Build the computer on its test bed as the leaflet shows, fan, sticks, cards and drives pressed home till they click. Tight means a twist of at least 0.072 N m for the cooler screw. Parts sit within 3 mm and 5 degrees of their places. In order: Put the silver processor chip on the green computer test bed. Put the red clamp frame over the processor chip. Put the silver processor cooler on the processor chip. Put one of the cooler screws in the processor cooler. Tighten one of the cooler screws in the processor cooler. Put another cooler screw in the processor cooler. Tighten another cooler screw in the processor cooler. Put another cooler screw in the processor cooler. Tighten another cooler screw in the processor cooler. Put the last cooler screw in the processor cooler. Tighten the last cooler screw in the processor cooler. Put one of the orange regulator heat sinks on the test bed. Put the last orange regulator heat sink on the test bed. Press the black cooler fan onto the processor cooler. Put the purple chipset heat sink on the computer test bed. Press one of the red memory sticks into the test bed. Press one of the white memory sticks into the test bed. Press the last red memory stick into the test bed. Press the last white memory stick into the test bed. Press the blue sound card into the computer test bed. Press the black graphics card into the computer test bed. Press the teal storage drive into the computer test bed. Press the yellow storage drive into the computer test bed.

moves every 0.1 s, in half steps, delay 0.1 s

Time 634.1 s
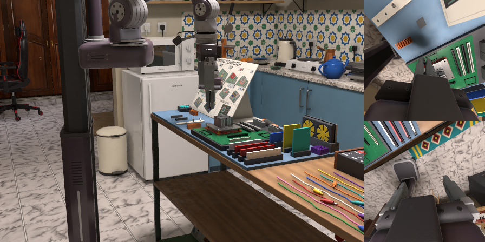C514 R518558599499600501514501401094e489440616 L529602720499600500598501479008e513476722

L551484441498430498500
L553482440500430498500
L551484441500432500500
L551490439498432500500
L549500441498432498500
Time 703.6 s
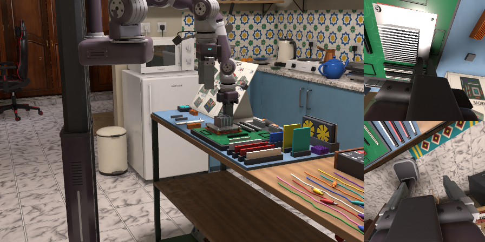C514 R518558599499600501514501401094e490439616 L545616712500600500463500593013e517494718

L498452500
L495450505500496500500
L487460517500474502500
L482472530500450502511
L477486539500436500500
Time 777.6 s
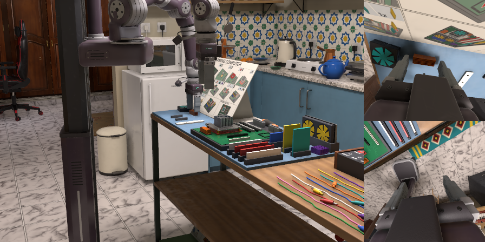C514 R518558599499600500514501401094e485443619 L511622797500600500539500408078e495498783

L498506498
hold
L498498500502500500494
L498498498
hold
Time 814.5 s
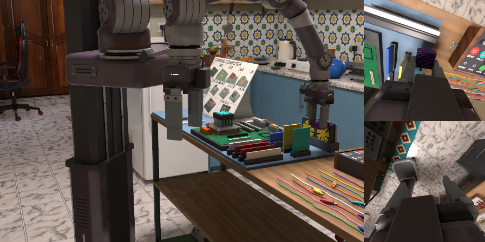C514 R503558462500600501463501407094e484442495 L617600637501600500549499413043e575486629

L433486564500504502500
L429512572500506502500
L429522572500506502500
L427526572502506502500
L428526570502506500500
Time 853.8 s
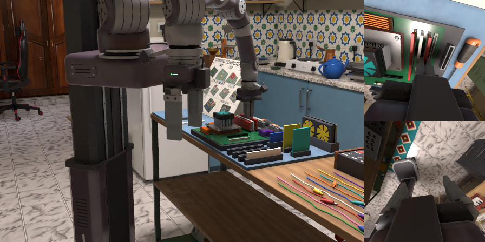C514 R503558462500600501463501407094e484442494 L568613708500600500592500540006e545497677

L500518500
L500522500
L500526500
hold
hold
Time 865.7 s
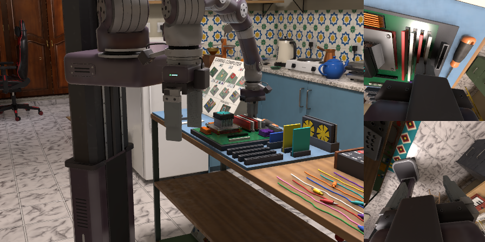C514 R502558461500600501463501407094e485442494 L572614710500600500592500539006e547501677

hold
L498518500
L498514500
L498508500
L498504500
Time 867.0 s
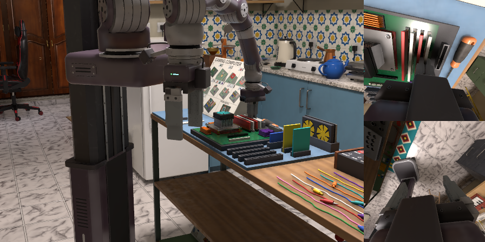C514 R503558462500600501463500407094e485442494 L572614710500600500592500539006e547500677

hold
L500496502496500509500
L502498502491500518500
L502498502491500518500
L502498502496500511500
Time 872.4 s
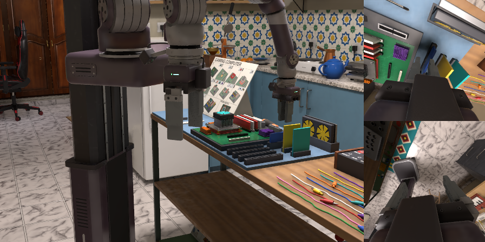C514 R503558462500600501463500407094e485442494 L594603661500600500552500415023e566483649

L485496468498522500500
L492498489
L498498500
hold
hold
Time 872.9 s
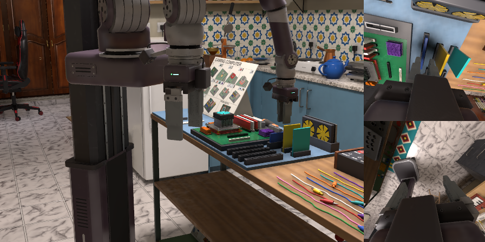C514 R503558462500600501463500407094e485442494 L592603655500600500539500408023e567480644

hold
Re500502500 L496518501e509514506
L495538503
L495546503
L498542502500500498500
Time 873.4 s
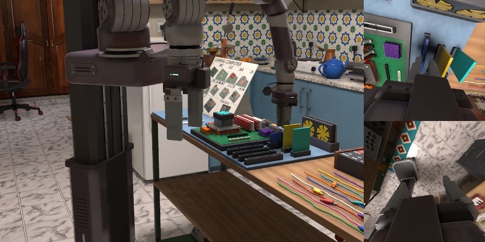C514 R503558462500600501463501407094e484442494 L591608655499600500539500408023e568484645

L498536500
L498532498
L498518498
hold
hold
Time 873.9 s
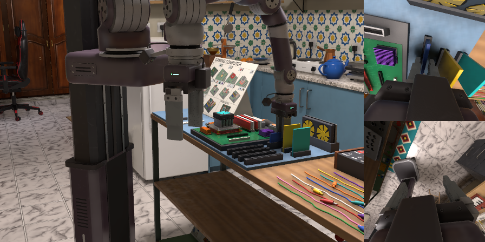C514 R503558462500600501463501407094e484442494 L591617655500600500539500408023e569493646

L498498500500500500477
hold
hold
hold
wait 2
L498484498
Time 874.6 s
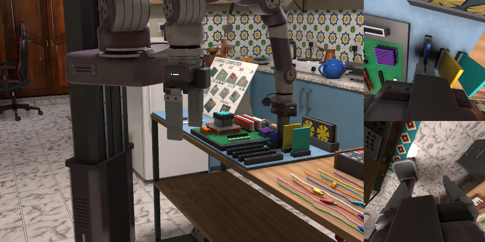C514 R503558462500600501463501407094e485442494 L591617655500600500539500408007e570493646

L498468498
L498458500
L494454499
L474454501500500500500
L452460506
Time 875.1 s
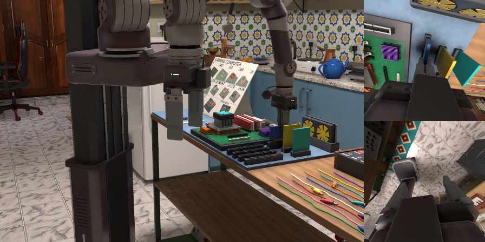C514 R503558462500600501463500407094e485442494 L591609655500600500539500408007e568485645

L429472510
L411482512
L403490514
L403494514
L403500514
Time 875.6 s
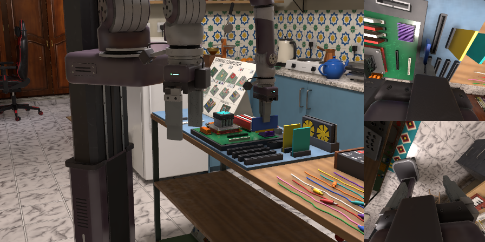C514 R503558462500600501462501407094e485442494 L572602658501600500539500408007e560476651

L411508512
L434522507
L462530506
L484522501
hold
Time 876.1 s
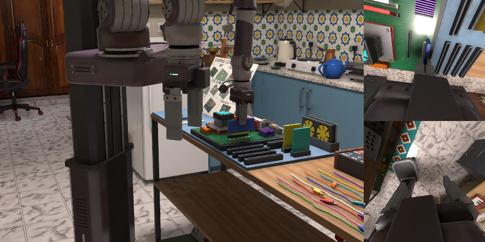C514 R503558462500600501463501407094e484442494 L553606661500600499539499408007e551478660

L498498498
hold
L498498500
L498502500
L496506501
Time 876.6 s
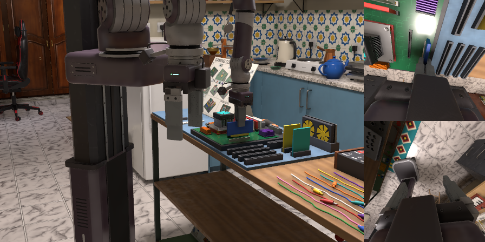C514 R503558462500600501463501407094e485442494 L553607661500600500539500408007e551479660

L496506501
L498504500
L498506500
L498508500
L498504498
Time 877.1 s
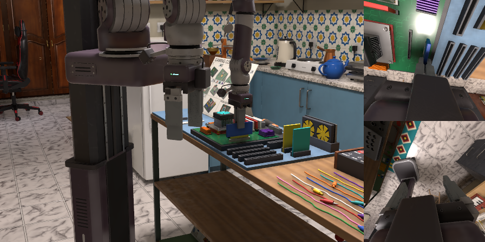C514 R503558462500600501463501407094e485442494 L552609661500600500539500408007e551481661

L498502498
hold
hold
L498510498
L498518498
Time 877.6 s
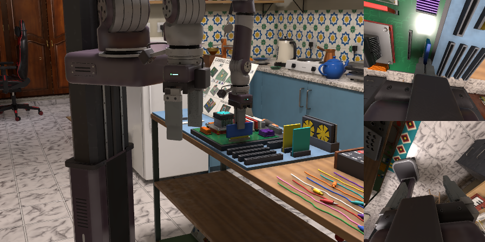C514 R503558462500600501463501407094e485442494 L552609661500600500539500408007e551481661

L498522498
L498528498
hold
hold
L498516498
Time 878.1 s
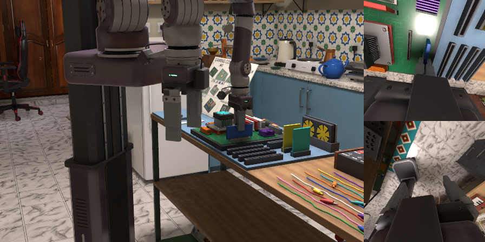C514 R502558461500600501463501407094e485442494 L552611661501600500539500408007e552483661

L498512498
L498506498
L498502498
L498500498
hold
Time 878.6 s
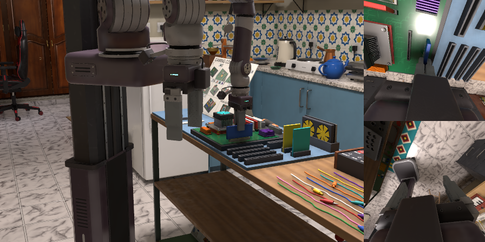C514 R503558462500600501463501407094e484442494 L552611661501600500539500408007e552483661

hold
L498498498
L498494498
hold
hold
hold
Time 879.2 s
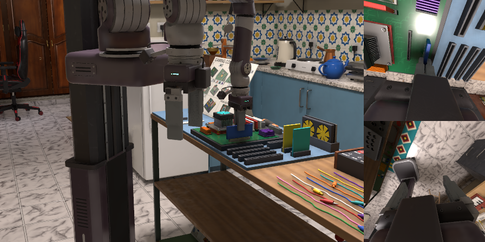C514 R503558462500600501463500407094e484442494 L552611661500600500539500408007e551483661

L498494498500500500513
hold
hold
hold
hold
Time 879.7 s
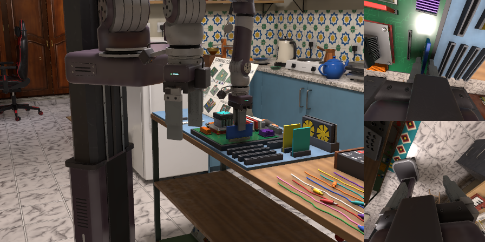C514 R503558462500600501463501407094e485442494 L552610661500600500539500408020e551482661

hold
hold
hold
L500500500
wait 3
L498488498
L498478498
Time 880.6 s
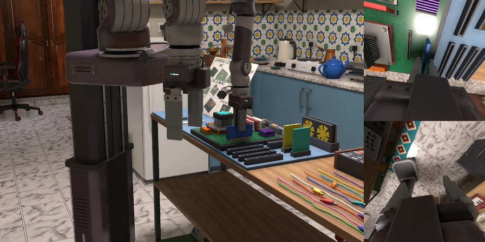C514 R503558462500600501463500407094e485442494 L552610661500600500539500408020e552483661

L498472500
L502468500500504500500
L526462499500518500500
L555460499500534500528
L583468497500550502500
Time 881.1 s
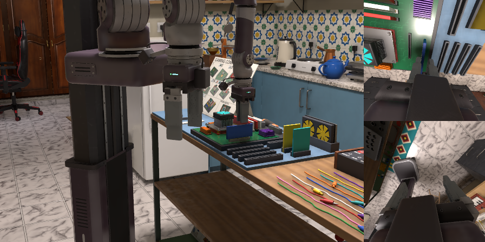C514 R503558462500600501463500407094e485442494 L556602661501600500531500405020e551475659

L599480496500562502500
L607486497500566500500
L609488496500568498500
L607488497500566498500
L607488497500566498500
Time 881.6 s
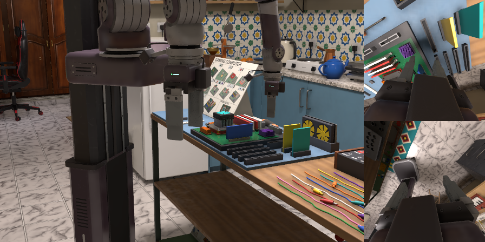C514 R503558462500600501463500407094e485442494 L584597660500600500473500404048e562473650

L608488499500568498500
L608488499500568500500
L608488499500566500500
L602490498500564498500
L586490499500554498500
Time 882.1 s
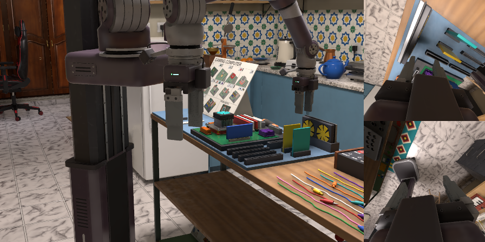C514 R503558462500600501463501407094e484442494 L614594659499600500421499438048e572482644

L565492499502542498500
L535494499502524498500
L510498500
hold
L496498501500498498500
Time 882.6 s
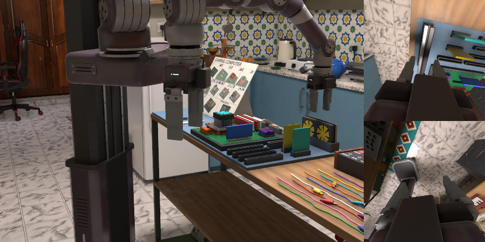C514 R503558462500600501463500407094e484442494 L626594659499600500408500461048e576491641

hold
L498502500
L500518500
L502536500
L502544498
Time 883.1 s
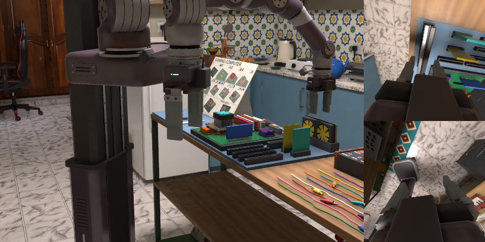C514 R503558462500600501463501407094e484442494 L626596659500600500408500460048e576492642

L500542498
L498540500
L498534500
L498520500
hold
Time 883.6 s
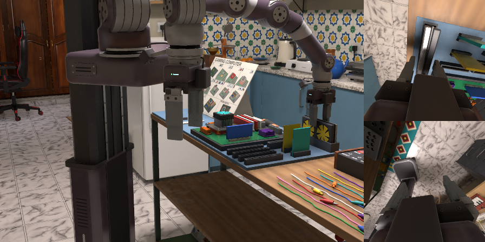C514 R503558462500600501463501407094e484442494 L626608659500600500408500460048e576504642

hold
L498496498500500500460
L498498498500500500460
L498498498500500500460
L498498500500500498490
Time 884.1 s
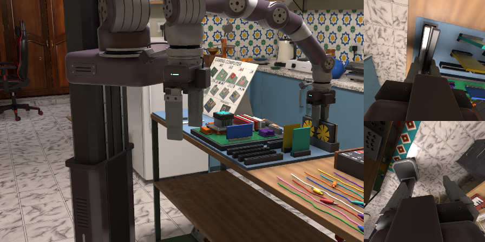C514 R503558462500600501463501407094e484442494 L626608659500600500408500460027e576505641

L498498500500500500490
L498498500500500500490
hold
hold
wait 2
L498480500
